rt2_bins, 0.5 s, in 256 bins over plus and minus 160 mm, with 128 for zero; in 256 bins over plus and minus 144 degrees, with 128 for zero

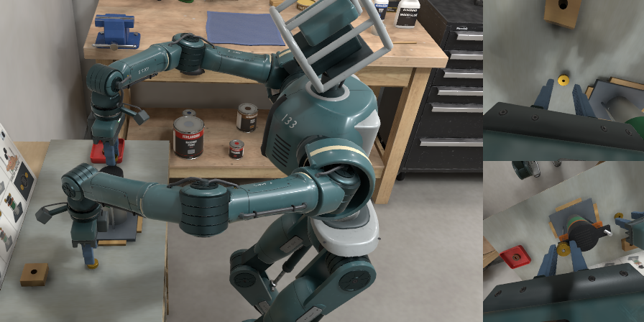R 529 12 189, 0 0 -100, 14 99 0, 25. L 566 203 63, 1 0 -100, 1 -100 0, 38. Base. Camera 356 1043 988, -11 -78 -61, -99 8 7

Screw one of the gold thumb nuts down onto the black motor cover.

0 128 128 127 128 128 86 208 128 128 128 128 128 128 168 128 128 128
